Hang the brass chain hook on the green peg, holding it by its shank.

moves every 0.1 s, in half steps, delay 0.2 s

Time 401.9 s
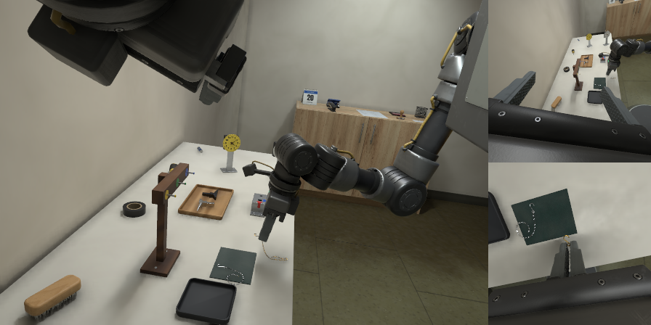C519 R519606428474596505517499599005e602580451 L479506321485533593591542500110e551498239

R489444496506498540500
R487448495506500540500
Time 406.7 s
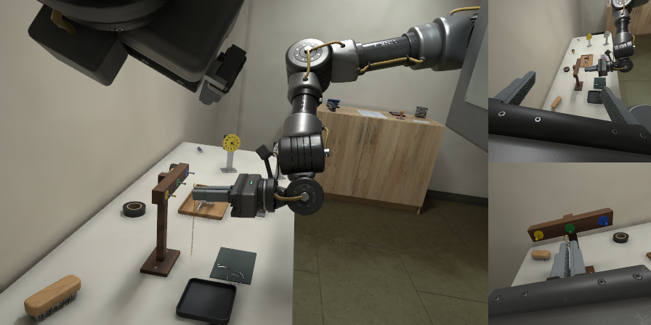C519 R480577411402516515515500599005e535513454 L479506321485534593591542500110e551498239

R475500500
R479500500
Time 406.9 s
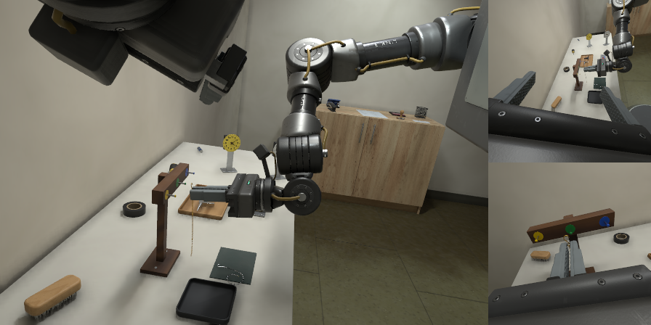C519 R477577411402515515515500599005e535512452 L479506322485534593591542500110e551498239

R485498503
hold
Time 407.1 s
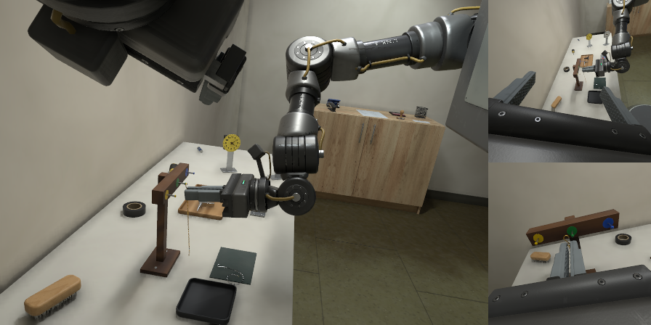C519 R475577410402515515515500599005e535511451 L478506321485534593591542500110e551498239

hold
hold
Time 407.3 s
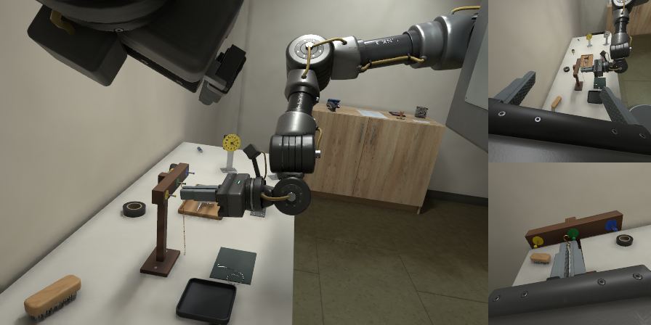C519 R473577411402515515515500599005e535511451 L479506321485534593591542500110e551498239

hold
hold
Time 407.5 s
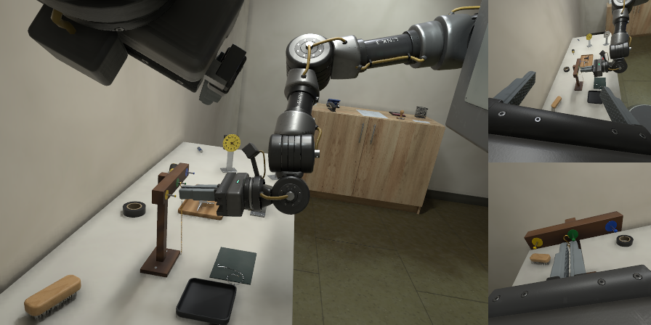C519 R473577411402516515515500599005e535511451 L479506322485534593591542500110e551498239

R501500503500498500500
R502500505
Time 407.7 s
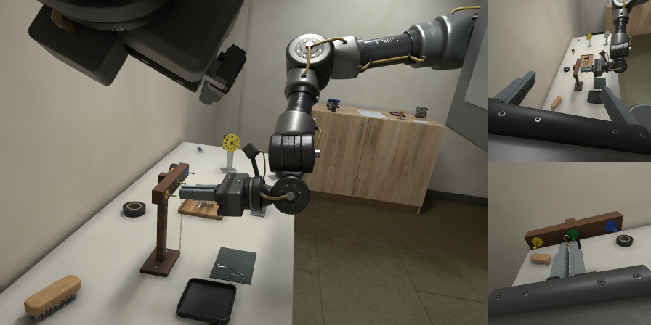C519 R473577411402516515515500599005e535511451 L479506321485534593591542500110e551498239

R502498508
R502500508
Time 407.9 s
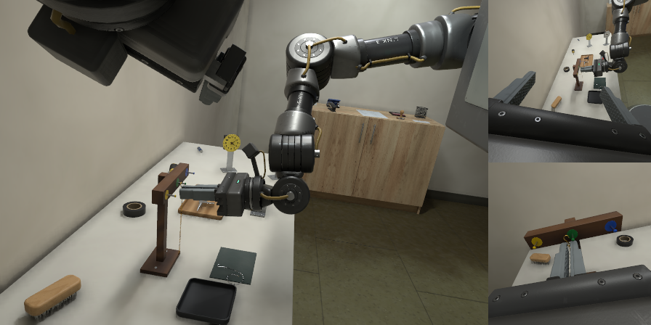C519 R473577411402515514514500599005e534510451 L479506321485534593591542500110e551498239

R501500507
R501500507
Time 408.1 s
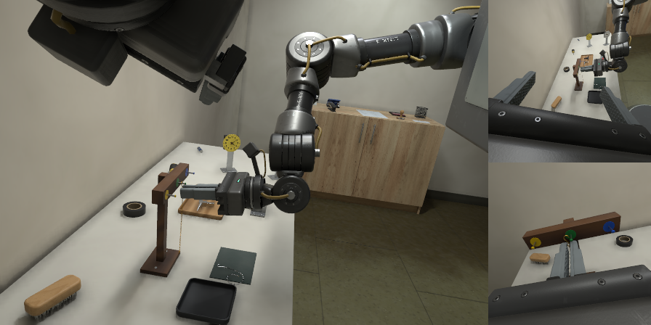C519 R474577412402516514514500599005e534510452 L479506322485534593591542500110e551498239

R502502505
R500506504
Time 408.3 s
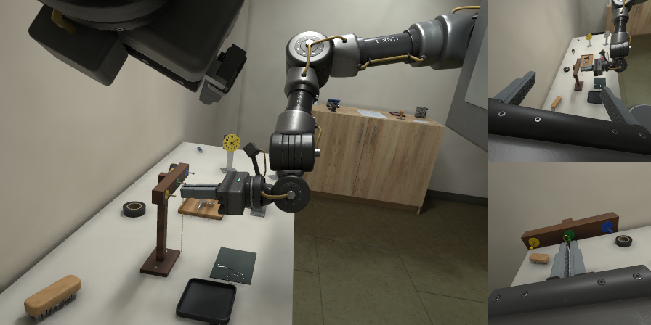C519 R474577413402516514514500599005e534509452 L479506321485534593591542500110e551498239

R501506503
R502506501
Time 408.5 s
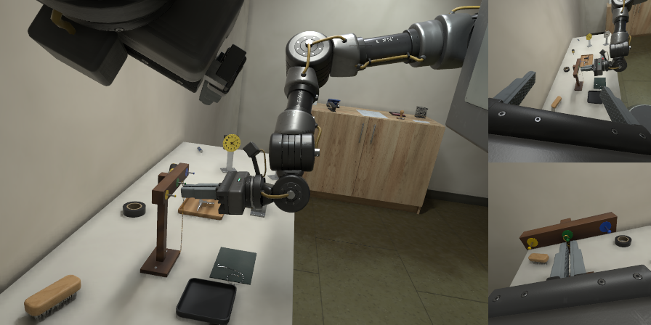C519 R474578413402516514514500599005e534510452 L479506322485534593591542500110e551498239

hold
R500502500
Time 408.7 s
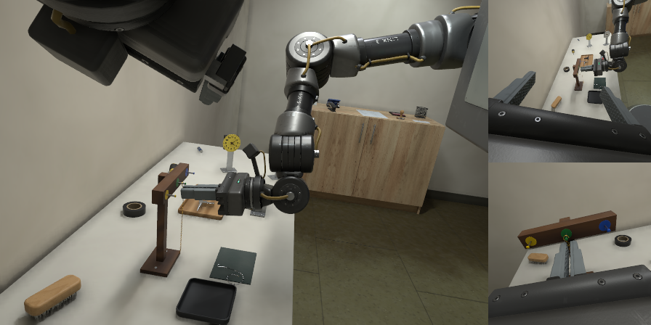C519 R474578413402515514514500599005e534510452 L479506322485534593591542500110e551498239

hold
hold
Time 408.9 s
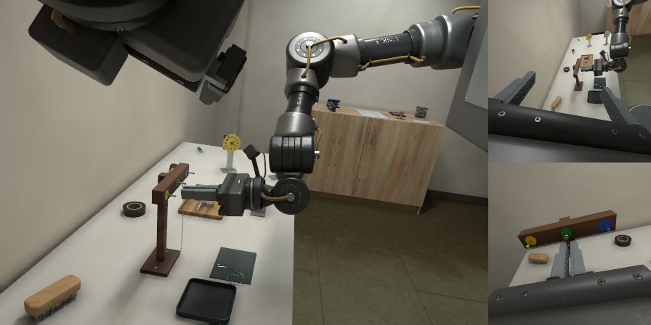C519 R474578413402515514514500599005e534510452 L479506321485534593591542500110e551498239

hold
hold
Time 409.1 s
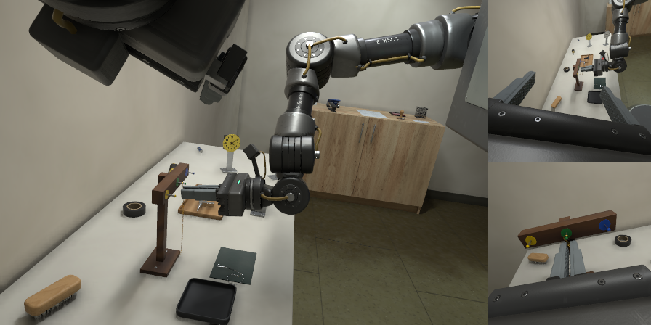C519 R474578413402515514514500599005e534510452 L479506321485534593591542500110e551498239

hold
hold
hold
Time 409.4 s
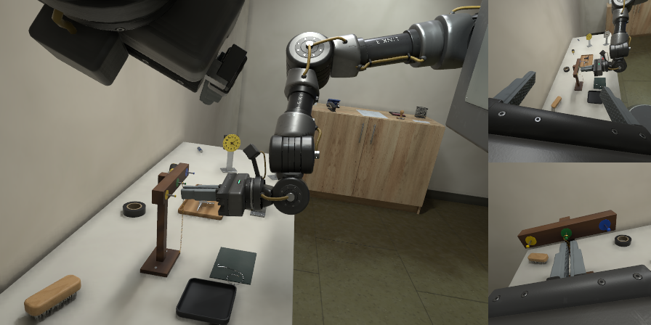C519 R474578413402515514514500599005e534510452 L479506321485534593591542500110e551498239

hold
hold
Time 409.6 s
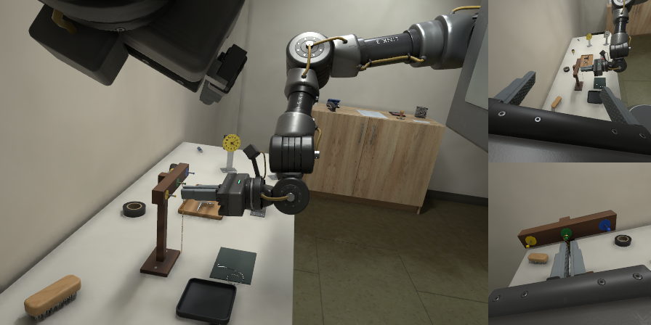C519 R474578413402515514514500599005e534510452 L479506321485534593591542500110e551498239

hold
hold
hold
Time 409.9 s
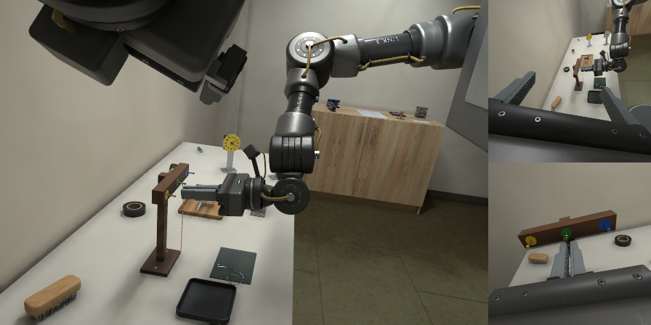C519 R474578413402515514514500599005e534510452 L479506321485534593591542500110e551498239

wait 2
R500502500498500499510
R500502500498500499509
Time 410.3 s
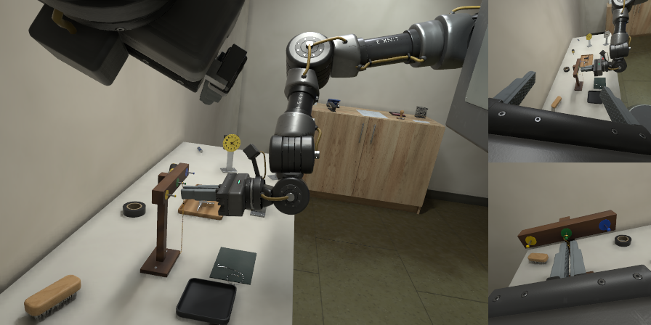C519 R474578413402515514514500599005e534510452 L479506321485534593591542500110e551498239

hold
hold
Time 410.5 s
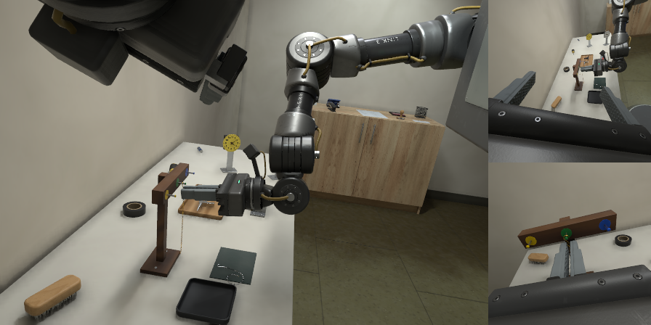C519 R474579413402515514514500599014e534510452 L479506321485534593591542500110e551498239

R504498500
R512496500
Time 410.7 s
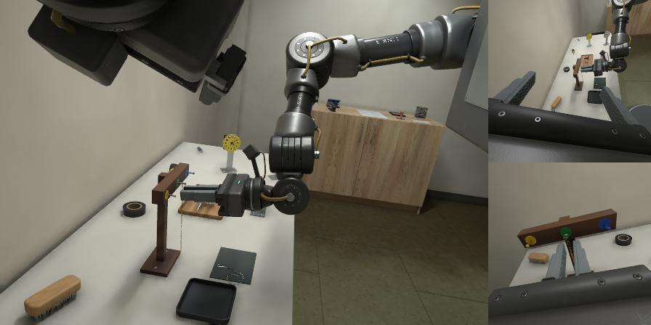C519 R474579413402516514514501599014e534510452 L478506322485534593591542500110e551498239

R527496497499500493510
R542496494499500481500
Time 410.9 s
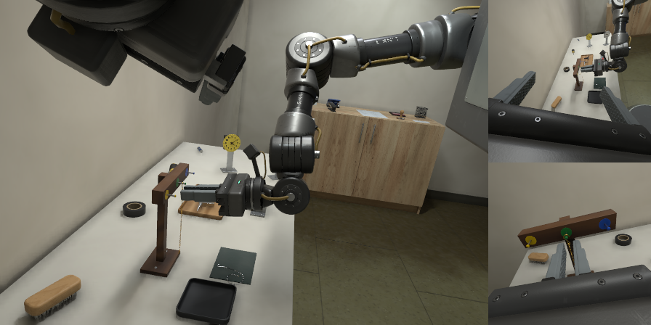C519 R475578413402516514514501599014e534510452 L478506321485534593591542500110e551498239

R555494491497500473526
R561490492495500472500
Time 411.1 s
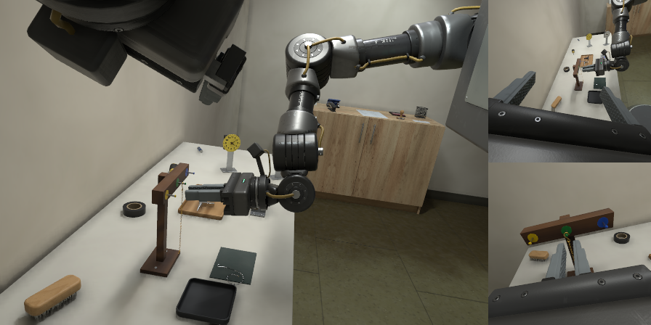C519 R479578412403522514514500599024e535512457 L478506321485533593591542500110e551498239

R561490492496500475500
R551490494497500480500
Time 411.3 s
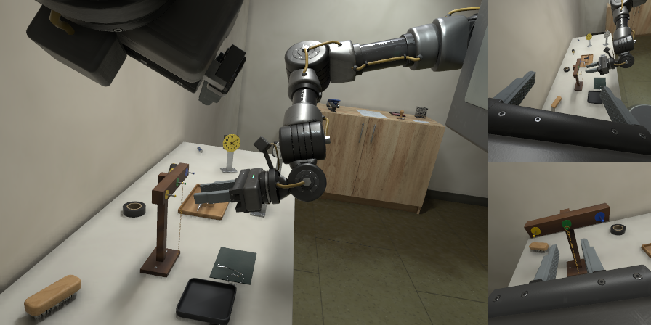C519 R485577411406532513514500599040e538517466 L478506321485533593591542500110e551498239

R535494494499500486500
R515496497
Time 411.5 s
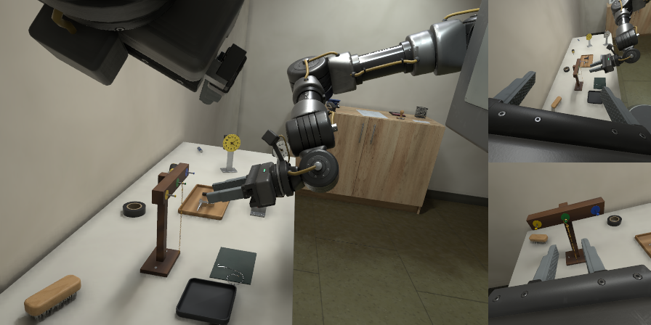C519 R491576411409540513514500599040e543526472 L479506322485534593591542500110e551498239

hold
hold
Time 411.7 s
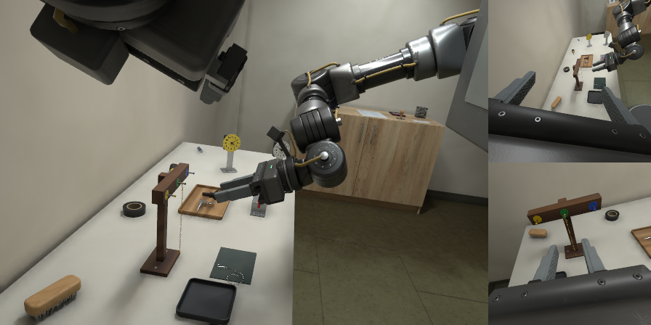C519 R493575410410542513514500599040e546530474 L479506322485534593591542500110e551498239

hold
hold
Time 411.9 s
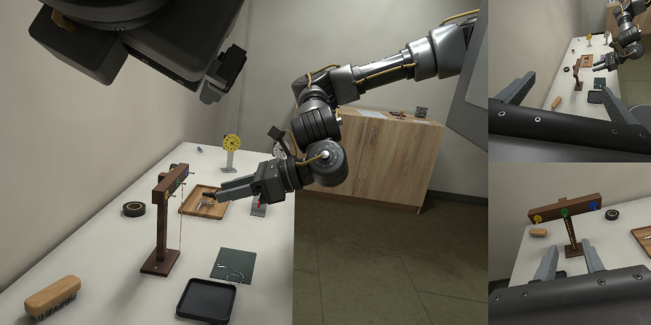C519 R493575410410542513514500599040e545529474 L478506321485534593591542500110e551498239

hold
hold
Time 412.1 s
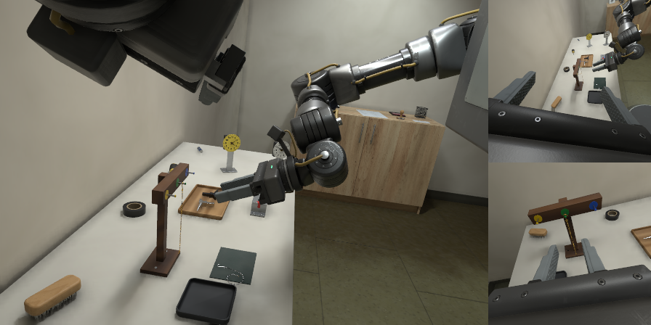C519 R493575410410542513514500599040e545529474 L478506322485534593591542500110e551498239

hold
hold
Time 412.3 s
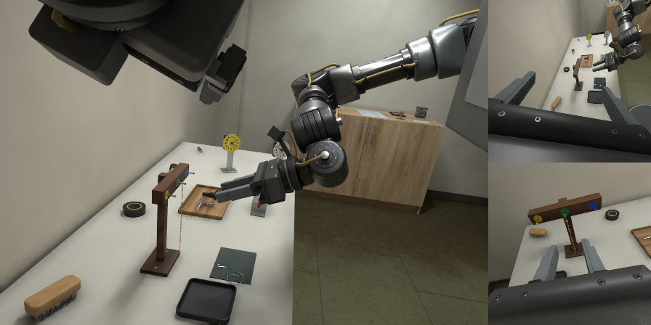C519 R493575410410542513514500599040e545529474 L479506322485534593591542500110e551498239

hold
hold
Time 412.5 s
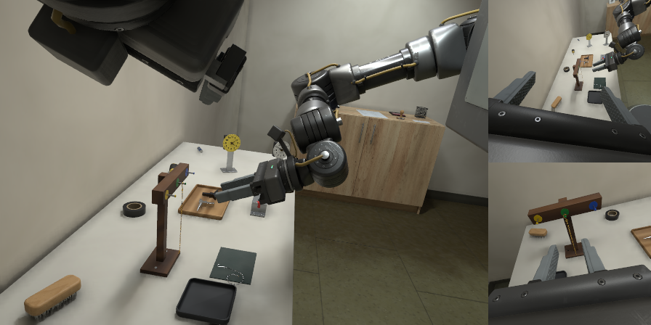C519 R493575410410542513514500599040e545529474 L478506321485534593591542500110e551498239

hold
hold
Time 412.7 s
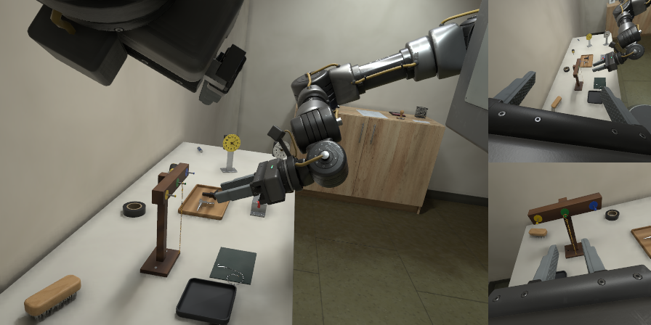C519 R493575410410542513514500599040e545529474 L478506321485534593591542500110e551498239

done
